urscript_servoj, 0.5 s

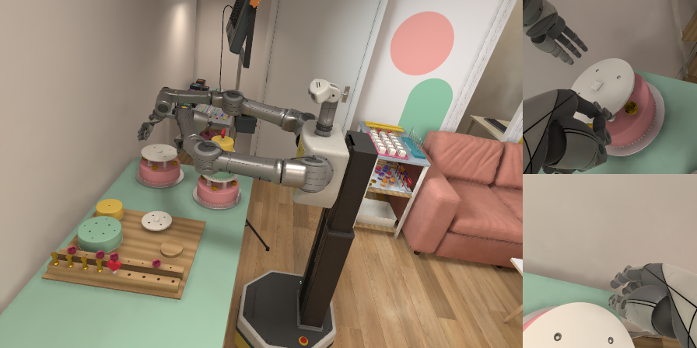R joints 88 38 -87 31 -94 66 -141, 853 -278 203, -18 5 -98, 88 -44 -18, 27, tips 26 88 116, 32 127 126, 6 137 133, -21 127 128. L joints 87 15 -65 65 -114 73 -138, 646 -176 207, -14 4 -99, -89 44 15, 0, tips 27 -86 102, 31 -119 132, 5 -44 71, -11 -41 64. Torso joints 730. Base. Camera 286 1298 1027, -1 -87 -50, -99 -7 15
servoj([1.5364, 0.6638, -1.5156, 0.5372, -1.6462, 1.1582, -2.4563]) # right
rq_move(188) # right
set_thumb([0.026, 0.088, 0.116]) # right
set_index([0.032, 0.127, 0.126]) # right
set_middle([0.006, 0.137, 0.133]) # right
set_ring([-0.021, 0.127, 0.128]) # right
servoj([1.5230, 0.2604, -1.1410, 1.1369, -1.9933, 1.2676, -2.4073]) # left
rq_move(255) # left
set_thumb([0.027, -0.086, 0.102]) # left
set_index([0.031, -0.119, 0.132]) # left
set_middle([0.005, -0.044, 0.071]) # left
set_ring([-0.011, -0.041, 0.064]) # left
set_torso([0.730])
set_base([0.000, 0.000, 0.0000])

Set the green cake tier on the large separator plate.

servoj([1.5406, 0.6620, -1.5147, 0.5299, -1.6448, 1.1638, -2.4629]) # right
rq_move(187) # right
set_thumb([0.026, 0.089, 0.116]) # right
set_index([0.033, 0.127, 0.125]) # right
set_middle([0.006, 0.136, 0.133]) # right
set_ring([-0.021, 0.128, 0.128]) # right
servoj([1.5273, 0.2600, -1.1386, 1.1329, -1.9878, 1.2726, -2.4118]) # left
set_index([0.031, -0.118, 0.132]) # left
set_middle([0.006, -0.043, 0.070]) # left
set_ring([-0.011, -0.040, 0.064]) # left
set_base([0.000, 0.000, -0.0002])
